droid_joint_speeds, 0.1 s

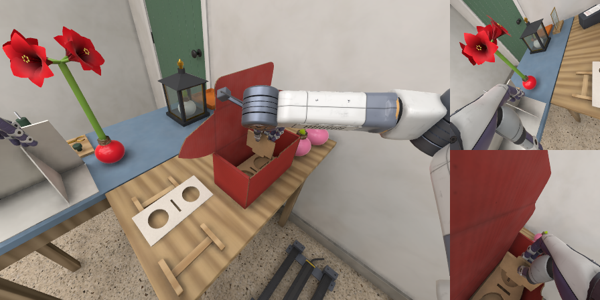R joints 105 34 -95 113 54 -102 117, 578 -144 978, 27 2 -96, 74 -64 20, 2, tips 15 37 125, 21 55 126, 4 53 125, -13 49 122, -28 50 109. L joints 14 86 26 121 88 -94 29, 412 412 1062, 0 0 -100, -100 0 0, 96, tips 15 12 123, 21 -106 124, 4 -106 125, -13 -107 122, -28 -104 102. Torso joints 575. Base. Head -4 40. Camera 135 -5 1297, 77 -5 -64, -6 -100 0

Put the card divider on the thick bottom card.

[-0.25, 0.00, -0.21, 0.05, -0.29, 0.13, 0.22, 1.00, 0.000, 0.000, 0.000, 0.000, 0.000, 0.000, 0.000, 0.000, 0.000, 0.000, 0.000, 0.000, 0.000, 0.000, 0.000, 0.00, 0.00, 0.00, 0.00, 0.00, 0.00, 0.00, 0.00, 0.000, 0.000, 0.000, 0.000, 0.000, 0.000, 0.000, 0.000, 0.000, 0.000, 0.000, 0.000, 0.000, 0.000, 0.000, 0.000, 0.000, 0.000, 0.00, 0.00, 0.00]
